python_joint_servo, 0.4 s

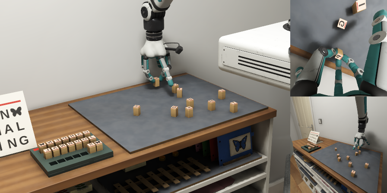R joints 3 69 63 0 48 -65, 731 -36 902, 0 0 -100, 47 88 0, 17, tips 0 -17 147, 110 -36 131, 10 13 147, -10 13 147, -112 -37 130. Torso joints 840. Base. Camera -530 916 1444, 76 -54 -36, -59 -80 -4
arm.servo_j([0.055, 1.204, 1.102, 0.000, 0.834, -1.134])
arm.gripper.move(0.017)
arm.move_thumb(0.000, -0.017, 0.147)
arm.move_index(0.110, -0.036, 0.131)
arm.move_middle(0.010, 0.013, 0.147)
arm.move_ring(-0.010, 0.013, 0.147)
arm.move_little(-0.112, -0.037, 0.130)
torso.move(0.840)
base.move(0.000, 0.000, 0.000)

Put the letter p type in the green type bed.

arm.servo_j([0.005, 1.083, 1.251, 0.000, 0.808, -1.093])
arm.gripper.move(0.014)
arm.move_thumb(0.000, -0.016, 0.146)
arm.move_index(0.110, -0.036, 0.132)
arm.move_middle(0.009, 0.011, 0.146)
arm.move_ring(-0.009, 0.012, 0.146)
arm.move_little(-0.110, -0.036, 0.132)
